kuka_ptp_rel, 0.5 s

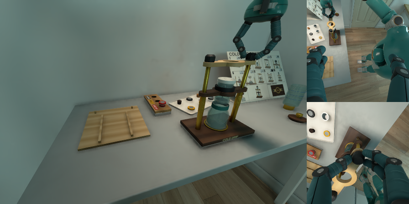R joints 93 68 -66 67 94 -98 158, 567 -380 1031, 0 -1 -100, -74 -67 0, 20, tips 0 -20 145, 12 17 146, -12 18 146. L joints 112 55 -29 77 -49 107 -101, 380 85 1381, -16 -67 -72, -98 5 17, 126, tips 0 75 145, 12 -74 147, -12 -74 147. Torso joints 468. Base. Head -9 24. Camera 199 -14 1052, 90 -14 -41, -15 -99 0

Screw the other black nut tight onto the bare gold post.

R: PTP_REL {A1 -0.82, A2 0.36, A3 1.22, A4 1.04, A5 -0.38, A6 -0.21, A7 -57.30}
R: GRIP(22.0)
R: SET_index({index_x 0.0, index_y 1.5, index_z 0.2})
R: SET_middle({middle_x 0.0, middle_y 1.5, middle_z 0.2})
L: PTP_REL {A1 -0.07, A2 -0.01, A3 -0.02, A4 0.00, A5 -0.01, A6 -0.01, A7 -0.04}
